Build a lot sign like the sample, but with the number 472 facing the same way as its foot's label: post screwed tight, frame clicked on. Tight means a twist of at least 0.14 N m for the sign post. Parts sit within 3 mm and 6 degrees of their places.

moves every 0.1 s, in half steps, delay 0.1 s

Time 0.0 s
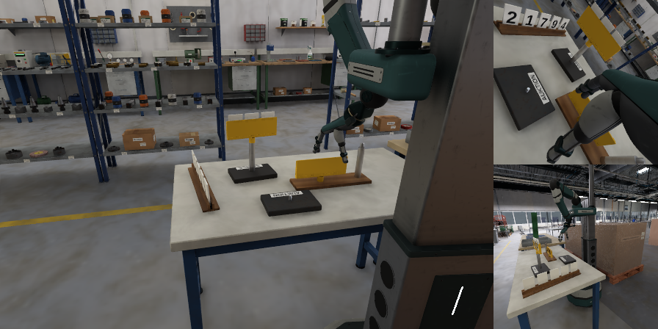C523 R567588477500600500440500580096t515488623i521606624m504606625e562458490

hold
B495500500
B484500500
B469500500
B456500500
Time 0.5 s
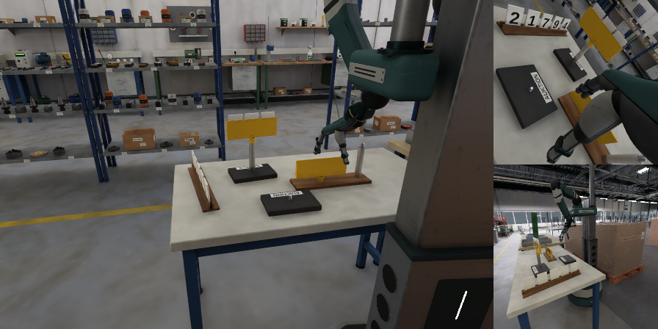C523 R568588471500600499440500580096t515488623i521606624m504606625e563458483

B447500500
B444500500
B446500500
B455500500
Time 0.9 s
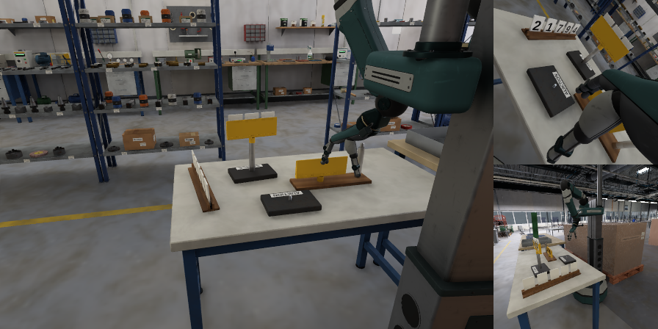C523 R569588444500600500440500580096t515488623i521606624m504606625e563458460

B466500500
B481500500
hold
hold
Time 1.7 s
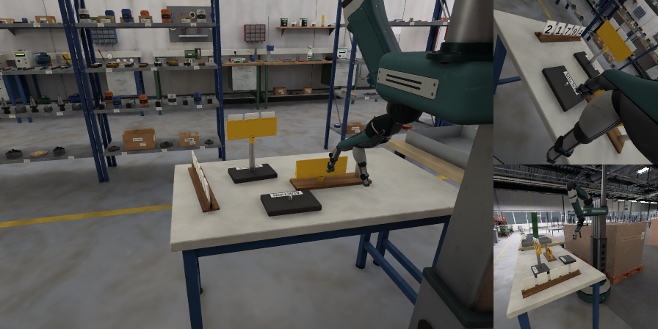C523 R569588437500600501440499580096t515488623i521605624m504606625e564458450

R523508551518502498500
R536510574532500498500t500512501i500487501m500488500
R545514589544500493500t500512500i500489500m500488500
R549516600549500488500t500512500i500489500m500488500
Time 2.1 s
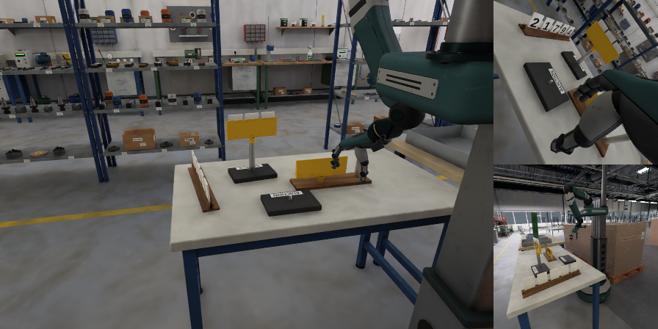C523 R577591456504596526440481578070t515504625i521589626m504590625e575466459

R548518605550500484500t500506500i500498500m500498500
R548518606544498477500t501522498i500487499m500493499
R551518608539498472500t500505500i500497500m500498500
R549518610532498467500t501523497i500484498m500489499
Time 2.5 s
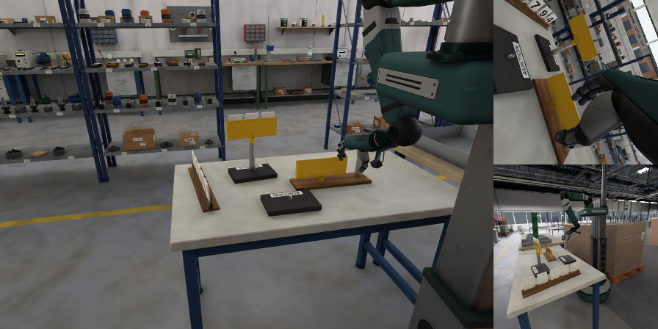C523 R589594480520581555434470569048t516518624i521579625m504583625e589476466

R549518610521498465500t499492500i500503500m500499500
R547518611512496461500
R547516611506494460500
R546514607502494461500
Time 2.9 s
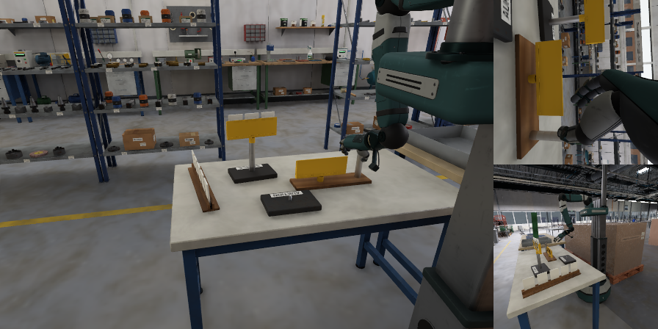C523 R598597502538569562425483564053t515513624i521581625m504582625e600476469

R543514599501494463500
R534510579502494471500
R523508554504496481500
R511504526502498491500
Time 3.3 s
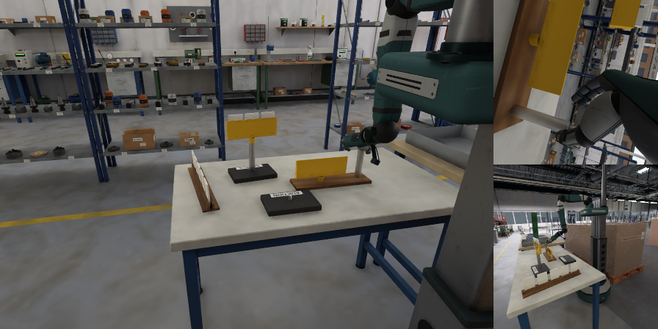C523 R607600520549558565421499561056t514511624i521582625m504582625e605478470

R504500507
hold
R500500500500500500500
R500502502t501506500i500495500m500495500
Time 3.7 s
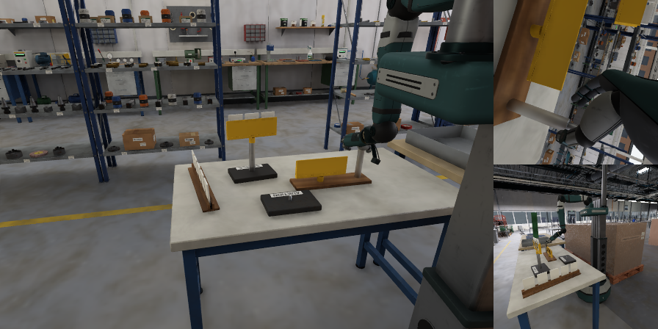C523 R607600521550557565420500561056t514511624i521582625m504582625e606478470

R506508507
R511514514500502500500i500495500
R517522523500504500500t500504500i500495500m500496500
R522526526500506500500t500504500i500495500m500496500
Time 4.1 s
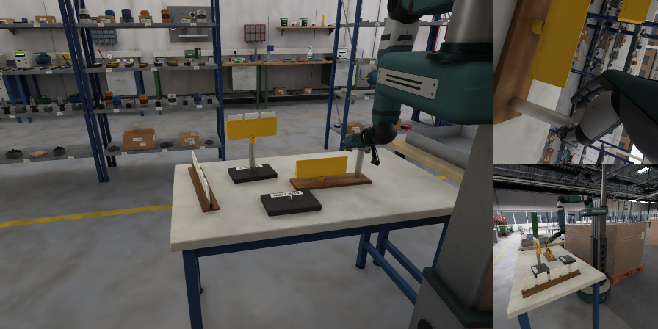C523 R610604525551557564422500562043t515518624i521575625m504576625e607481470

R519522525i500495500m500496500
R512516518t500503500i500495500m500496500
R506508509500502500500t500503500i500495500m500496500
Rt500503500i500495500m500496500
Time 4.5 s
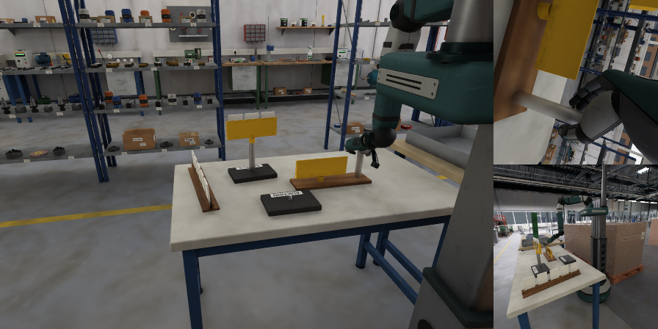C523 R613606528552557563423500564034t515521624i521569625m504571625e609485470

Rt500503500i500495500m500496500
Rt500503500i500495500m500496500
Rt500504500i500495500m500496500
Ri500495500m500496500
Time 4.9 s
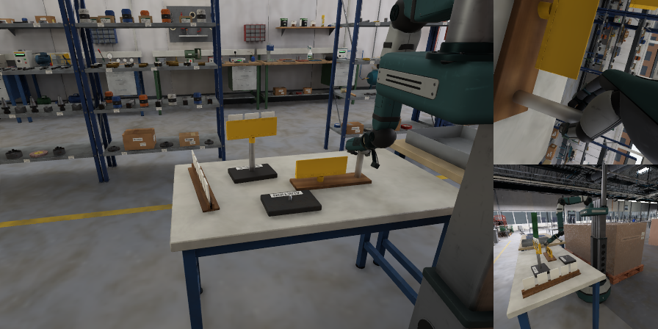C523 R613606528552557563423500564025t516525624i521564626m504566625e609485470

Rt500498500i500494500m500496500
Ri500500499m500496500
Ri500500499m500496500
Rm500496500
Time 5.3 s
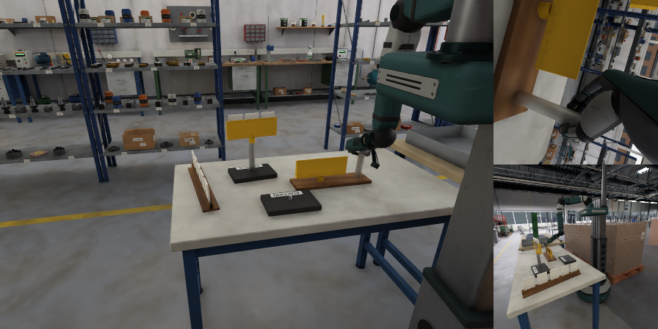C523 R613606528552557563423500564025t515522624i521562625m504562625e609485470

Ri500501500m500496500
Ri500501500m500496500
Rm500496500
Rm500498500
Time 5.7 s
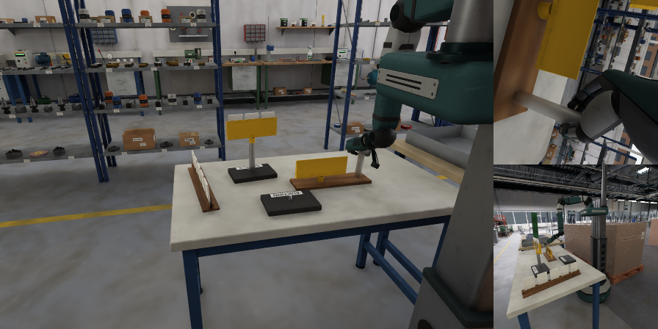C523 R613606528552557563423500564024t515522624i521563625m504558625e609485470

Rt500506499i500498499m500499499
Rt500509499i500496499m500499499
hold
Rm500497498
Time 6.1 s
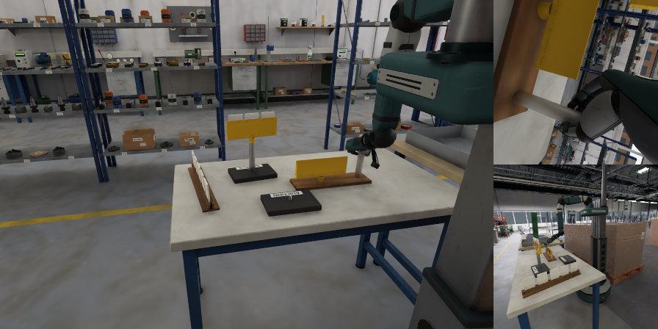C523 R613606528552557563423500564020t515525624i521562625m504559625e609485470

Rt500507499i500496499m500495498
Rt501509498i500494499
Rt501510498
R500496500t501512497i499493498m500494498
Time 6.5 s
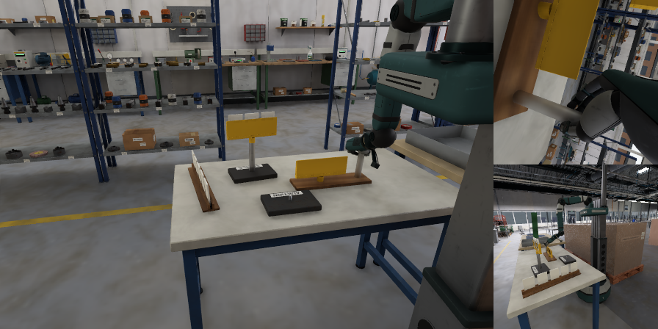C523 R613606528552557563423500564019t515525624i521561625m504559625e609485470

R500482500
R500464500
R499452496500500500500
R494448489500498500500i500493498
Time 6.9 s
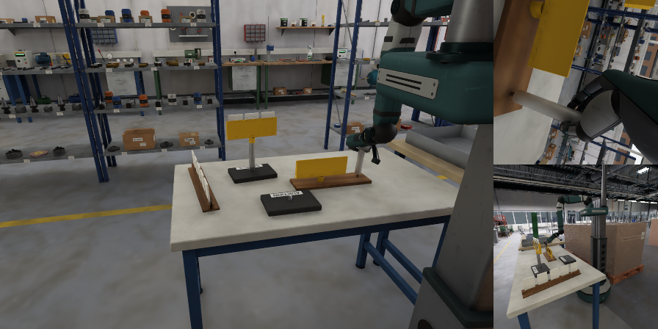C523 R612600527552557563423500564019t516526624i521561625m504558625e609478470

R481456467500496500500t500514497i500492498m501494498
R466468444500492500500t500516496i500491497m501493497
R453478422500488500500i499490497
R447486411500486500500
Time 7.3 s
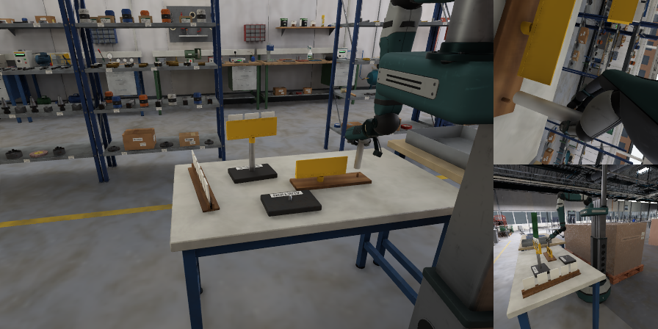C523 R604592513547558567418500558018t516526624i521560625m504558625e604470469

R443492410500484500500
R439498410500480500500
R433502412502478500500
R430502416502476500500
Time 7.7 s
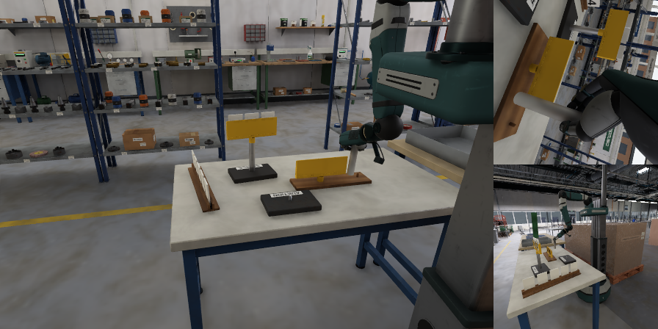C523 R591591496538557572412500547018t516526624i520560625m504558625e592472467

R423506424500474500500
R415508432500472500500
R407510445500472500500
R401512457500472500500
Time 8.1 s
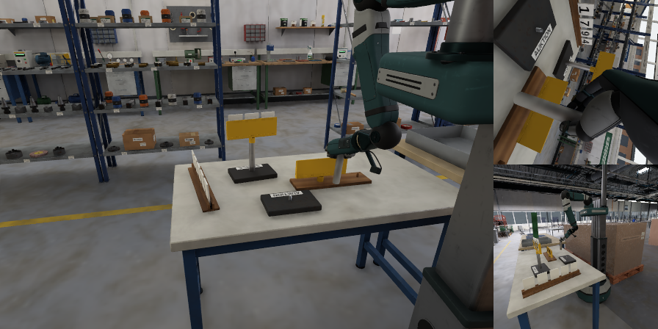C523 R570593481521557579403500525018t516526624i520560625m504558625e576476461

R396512470500472500500
R394512481500474500500
R396512489498476500500
R402510491498480500500
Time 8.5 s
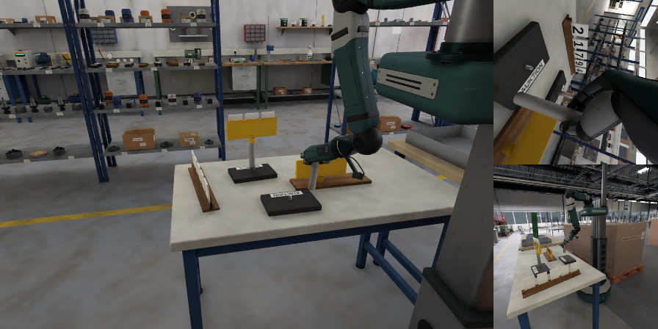C523 R547596478506557582400500507018t516526624i520560625m504558625e562476452

R422506496500484502500
R444504497500490502500
R471502498498494500500
Rt499516496i500490496
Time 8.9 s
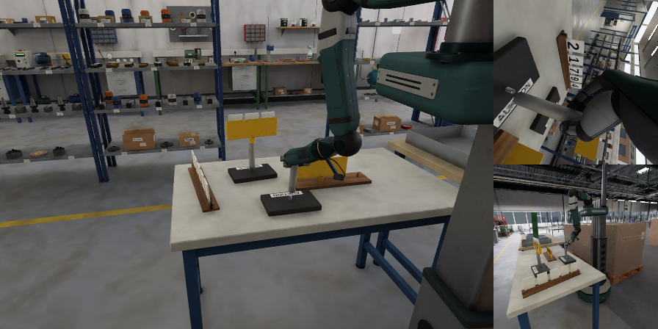C523 R537597478500557582400500501018t516526624i520560625m504558625e556476448

hold
hold
R496504501495500497500
R495508503489502494500
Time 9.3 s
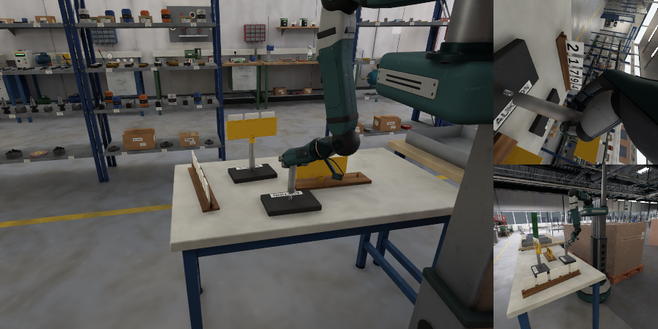C523 R536598478501560580400501501018t515525624i521560625m504558625e556476447

R496510503491502496500
R498510500495500497500
hold
hold
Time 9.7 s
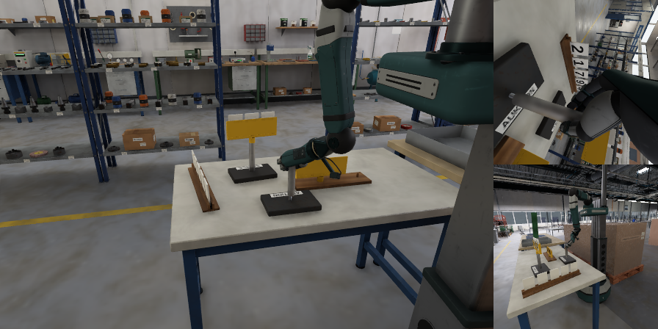C523 R536600478503562578400503501018t515525624i521560625m504558625e556475447

hold
R500502500498502502500
R500504500499502504500
hold
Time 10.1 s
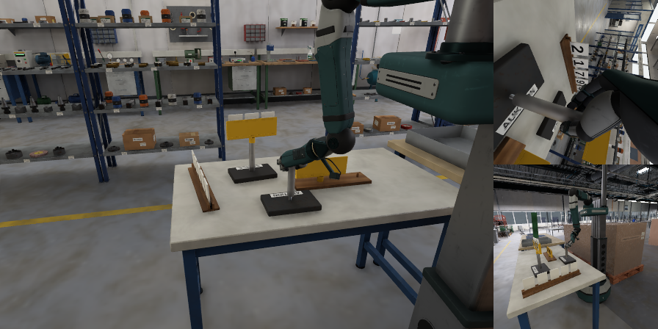C523 R536600478503563578400502502018t515525624i521560625m504558625e556476447

hold
hold
hold
R502498502502500500500
hold
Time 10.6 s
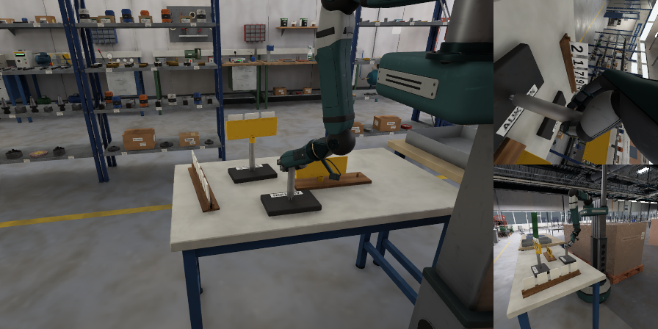C523 R536600478502562578400502502018t515525624i521560625m504558625e556476447

R500502500
R500506500
R500508500
R500508500
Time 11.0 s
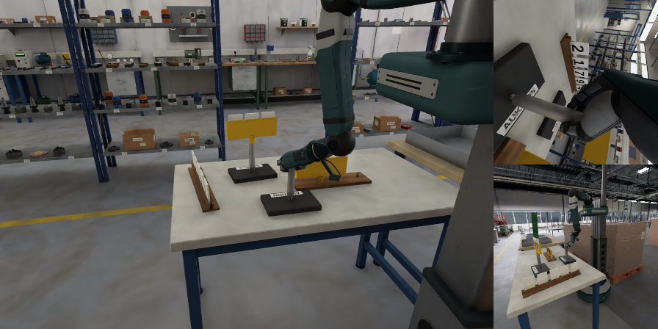C523 R536602479502562578400502502018t515525624i521560625m504558625e556477448

R502510498
R502508498
hold
hold
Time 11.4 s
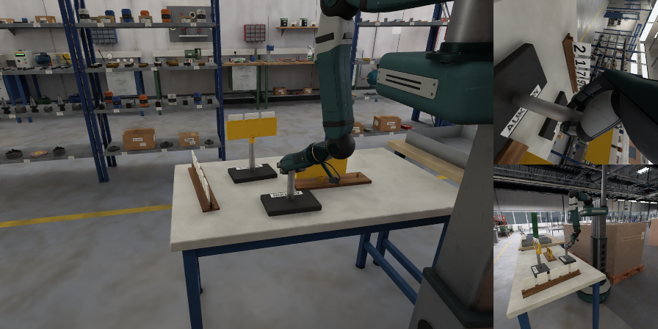C523 R536603478502562578400502502018t515526624i521560625m504558625e556479448

R500500500502498498500t501512497i500493497m500495498
Rt500504499i500497499m500498499
R500500500501498496500t500499500i500501500m500501500
R502500500500496492500t500497500i500503500m500503500
R502498500503492485500t500495500i500505500m500505500
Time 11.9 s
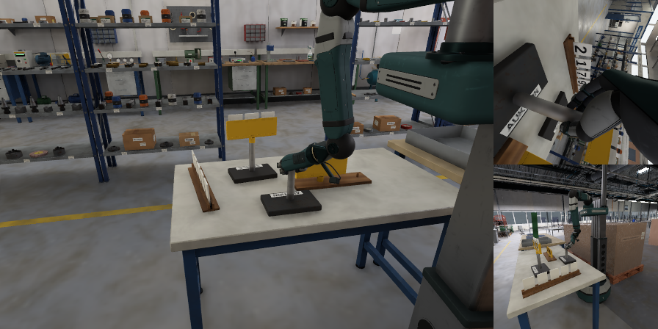C523 R536603478503561579400506499022t515524624i521562625m504559626e556478447

R500498498505484474500t500490500i500513500m500516499
R500500498506474458500t500494500i500513501m500515500
R502498500507462445500t500499500i500508501m500511500
R504498497506456442500m500503500
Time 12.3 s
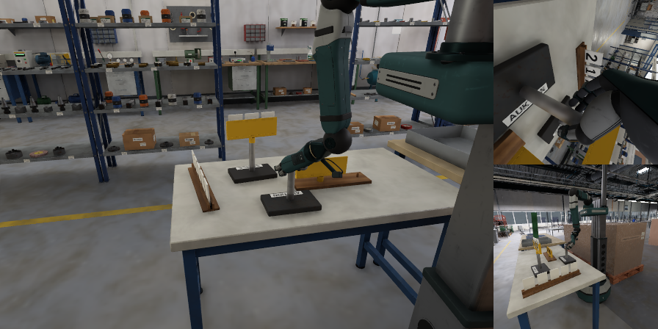C523 R536603478505557582406529485042t515517624i521574625m504573625e555472446

R504496499503452442500
R504496501501450443500
R504496501499446445500
R504494501495444448500
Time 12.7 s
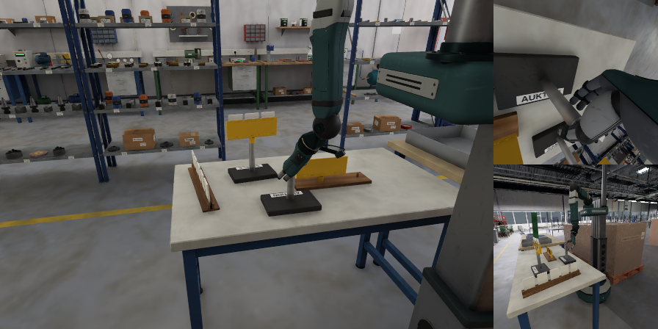C523 R537602478498554584439565456041t515519624i521575626m504574625e556464445

R507494503492442451500
R507492505491440455500
R506492507487440458500t499502500i500497499
R504492509484438460500t498502500
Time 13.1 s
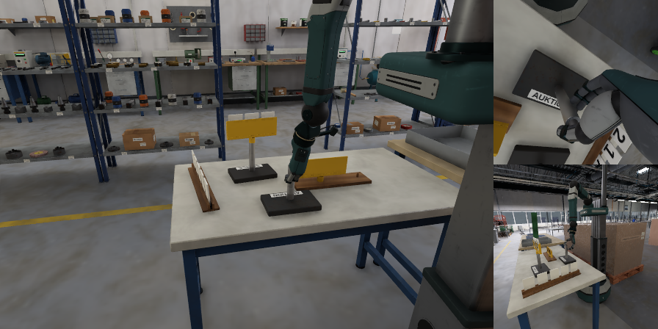C523 R537601478480565574497575434042t517518624i521575626m504574625e557458445

R504494509481440465500
R504496507480450473500t497503500
R503496505484464483500i500501500
R503498504492480491500t500501500
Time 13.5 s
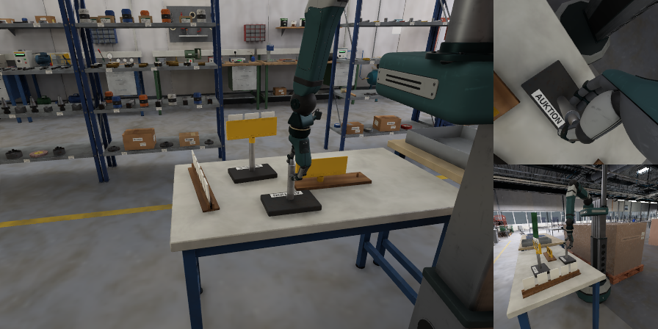C523 R537600478470578556535563431039t514520624i521573625m504574625e559458446

Rt501499500
R500500500
hold
Rt500505500i500496500m500495500
R500500500500502500500
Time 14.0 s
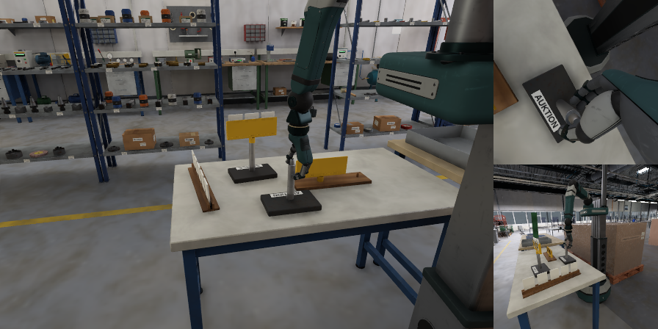C523 R538600478469580552540561432039t515520624i521574625m504574625e559458446

R500500500500504500500t500505500
R500500500500506500500t500499500i500496500m500495500
R500500498500510500500m500495500
R498500498500528500500t500499500i500497501m501500500
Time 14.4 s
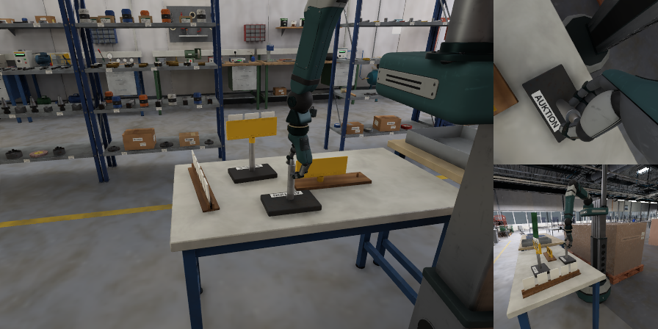C523 R538600478472580553537561430032t515521625i521569625m504568626e559458446

R496500499500550500500i500496501m500501500
R491500498500576500500i500496500
R489500498500598500500t501505499i500498499m500497499
R488500500500608500500t501508498i499497498m500496499
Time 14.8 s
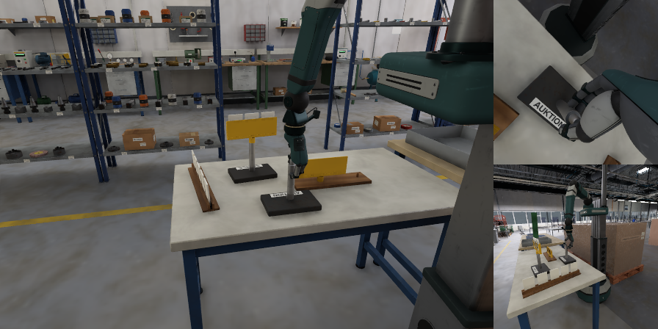C523 R537600478504580560495560420031t515521625i522567626m504569625e557460445

R488500502500608500500
R489500506500608500500t501508499i499496499m500495499
R491502508500608500500t500509499i500495499
R493502507500608502500t500510498
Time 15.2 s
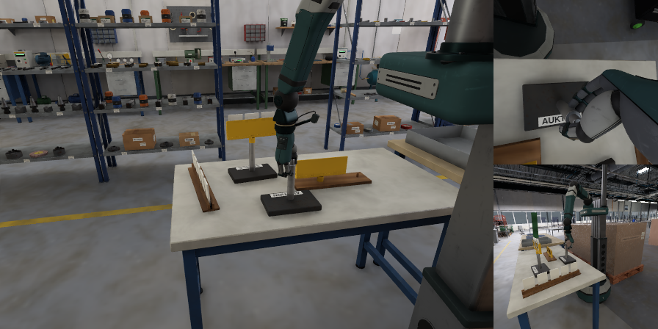C523 R537600478543580542443560444029t515523624i521566625m504569625e556463445

R496502509502608502500t500511498i500494499m500494499
R498502511500610500500t501512497m500494498
R500502512500610500500t501513497i500494498m500493498
R504502511500608500500
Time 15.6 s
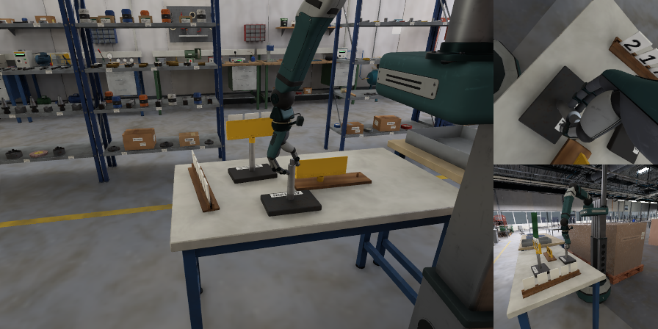C523 R536600478560580497420560504029t514524624i521565625m504569625e559466448

R506502511500608500500
R510502508500608500500
R511502506498608500500
R513502503498608498500
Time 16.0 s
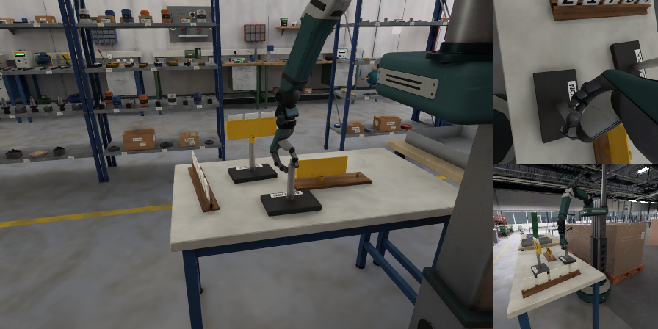C523 R536600480533581451455559567028t514524624i522565624m503569625e563465451

R515502501498608498500
R514502499498608500500
R515502495498610500500
R513502493498608498500
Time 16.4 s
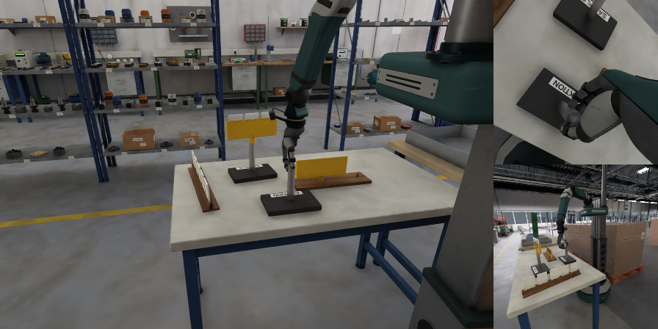C523 R536600480492581441510559580028t515524624i522565624m503569625e566463453

R513502491498608498500
R512502487498608498500
R509502486498608498500
R505502485498608500500i499494499m501492497
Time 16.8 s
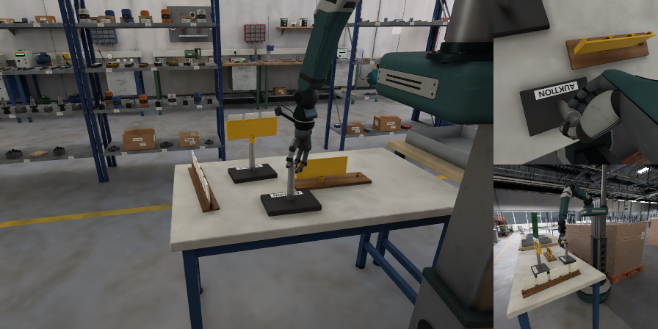C523 R537600480447580471569560539028t515524624i522566624m503569626e566459453

R503502483498608500500
R501502484498608500500m501493498
R497502484498606500500
R495502487500594500500
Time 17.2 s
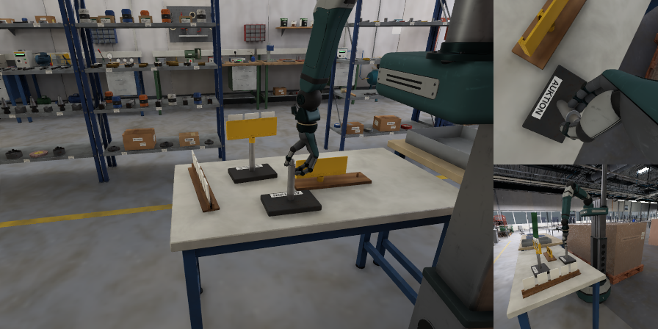C523 R538600479443580519576560475028t515524624i522566625m504569626e563458450

R494502489500578500500
R494502493500544500500
R495502497500514500500
hold
